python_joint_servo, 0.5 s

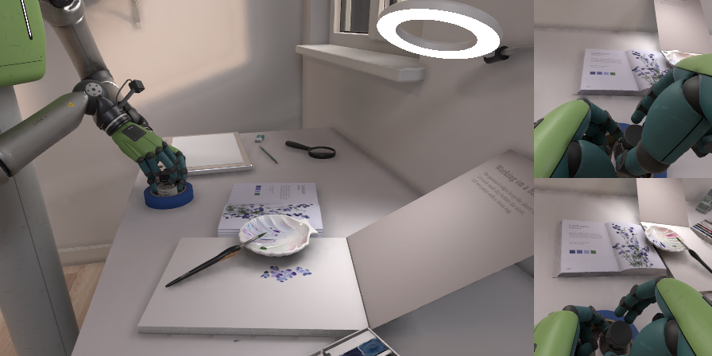R joints 10 3 -67 110 -28 -92 91, 352 109 69, 13 32 -94, 93 -37 1, 41, tips 15 19 125, 23 75 126, 6 75 125, -10 40 66, -22 39 59. L joints -21 40 -33 122 -16 -32 101, 350 116 32, 24 -66 -71, -94 -34 0, 26, tips 15 -19 124, 15 -74 126, 7 -44 74, -10 -40 66, -21 -39 60. Camera 788 -635 385, -24 90 -37, 97 24 -3
right.servo_j([0.167, 0.045, -1.171, 1.920, -0.483, -1.606, 1.588])
right.gripper.move(0.041)
right.move_thumb(0.015, 0.019, 0.125)
right.move_index(0.023, 0.075, 0.126)
right.move_middle(0.006, 0.075, 0.125)
right.move_ring(-0.010, 0.040, 0.066)
right.move_little(-0.022, 0.039, 0.059)
left.servo_j([-0.370, 0.699, -0.572, 2.135, -0.283, -0.566, 1.770])
left.gripper.move(0.026)
left.move_thumb(0.015, -0.019, 0.124)
left.move_index(0.015, -0.074, 0.126)
left.move_middle(0.007, -0.044, 0.074)
left.move_ring(-0.010, -0.040, 0.066)
left.move_little(-0.021, -0.039, 0.060)

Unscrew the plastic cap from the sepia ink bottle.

right.move_index(0.023, 0.076, 0.126)
right.move_middle(0.006, 0.074, 0.125)
right.move_little(-0.021, 0.040, 0.059)
left.gripper.move(0.007)
left.move_thumb(0.020, -0.061, 0.108)
left.move_index(0.021, -0.033, 0.108)
left.move_middle(0.007, -0.044, 0.068)
left.move_ring(-0.010, -0.040, 0.061)
left.move_little(-0.021, -0.040, 0.055)
